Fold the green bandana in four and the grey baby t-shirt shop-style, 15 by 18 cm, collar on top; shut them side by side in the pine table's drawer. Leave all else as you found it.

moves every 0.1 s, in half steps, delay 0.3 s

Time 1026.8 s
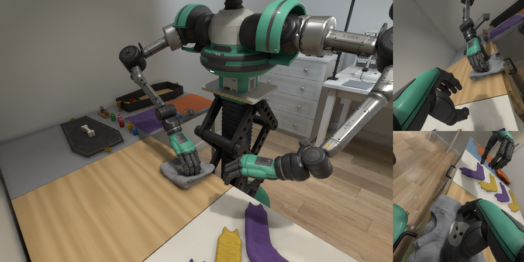C530 R487638419503600497561496421087t515496624i521598625m504598625r488598622l472598606e426555501 L524616370461590519581544461040t515481624i521426625m504426625r487425622l472423609e617532383

R506500506500498500500
R504500504
Rt501500500
hold
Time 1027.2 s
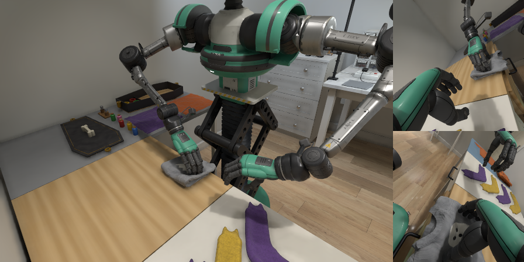C530 R489638421503600497562496422091t515493624i521599625m504599625r488599622l473596606e426555502 L524616370461590519581544461040t515481624i521426625m504426625r487425622l472423609e617532383

Rt500501500
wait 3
R501498499
R501494499
R500490500t500501500
R500488500
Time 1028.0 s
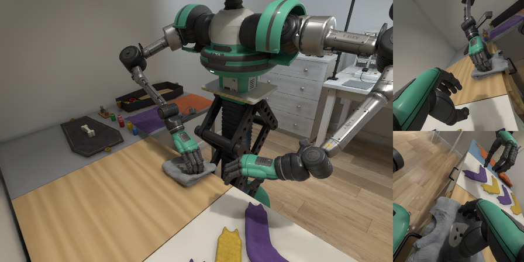C530 R489638421503600497563496422091t515494624i521599625m504599625r488599622l473596606e426556502 L524616370461590519581544461040t515481624i521426625m504426625r487425622l472423609e617532383

R500484500
R500482500
R500482500
R500486500
